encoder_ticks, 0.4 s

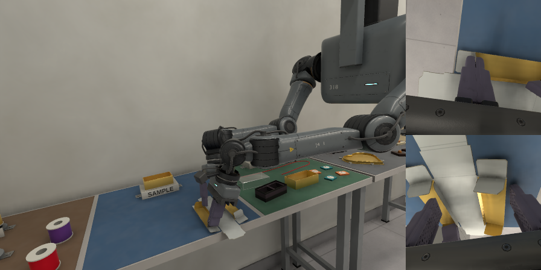R joints 37 -13 12 60 -43 -86 -51, 642 -64 25, 16 34 -93, -99 1 -17, 94. L joints 46 -9 -19 46 -16 -71 -144, 705 25 23, 35 -9 -93, -3 -100 8, 0. Torso joints 402. Base. Camera 901 519 377, -35 -92 -19, -92 38 -10
2473,1897,2182,2732,1562,1072,1466,94,2574,1944,1832,2574,1868,1240,414,0,402,0,0,2048

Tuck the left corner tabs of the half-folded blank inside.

2489,1899,2182,2716,1567,1073,1465,94,2501,1996,1742,2706,1905,1292,445,0,402,0,0,2048
